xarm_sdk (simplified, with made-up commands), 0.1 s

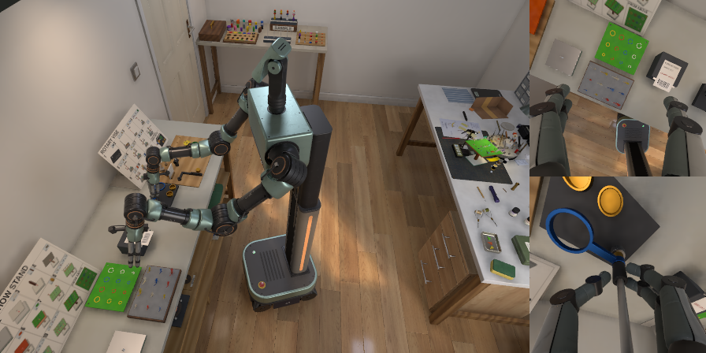R 646 -208 93, 27 13 -95, -33 94 4, 19, tips 0 -18 145, 12 19 146, -12 17 147. L 655 238 323, 29 0 -96, 0 -100 0, 126, tips 0 75 145, 12 -74 147, -12 -74 147. Base. Camera 324 923 1384, -16 -64 -75, -97 24 0
right.set_servo_cartesian([645.9, -208.0, 93.3, 177.8, 17.2, -161.3])
right.set_gripper_position(129)
right.move_thumb(0.0, -18.3, 144.8)
right.move_index(11.5, 19.3, 146.0)
right.move_middle(-11.5, 16.6, 146.6)
left.set_servo_cartesian([654.7, 237.6, 323.4, 180.0, -17.1, 0.1])
left.set_gripper_position(850)
left.move_thumb(0.0, 75.1, 145.4)
left.move_index(11.5, -74.1, 146.5)
left.move_middle(-11.5, -74.1, 146.5)
base.move(0.0, 0.0, 0.0)

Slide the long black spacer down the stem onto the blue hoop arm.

right.set_servo_cartesian([646.4, -207.7, 94.2, 177.9, 17.3, -161.3])
right.set_gripper_position(157)
right.move_thumb(0.0, -20.0, 144.8)
right.move_index(11.5, 20.1, 146.0)
right.move_middle(-11.5, 19.7, 146.6)
left.set_servo_cartesian([654.7, 237.9, 323.4, 180.0, -17.1, 0.0])
base.move(0.1, 0.1, 0.0)
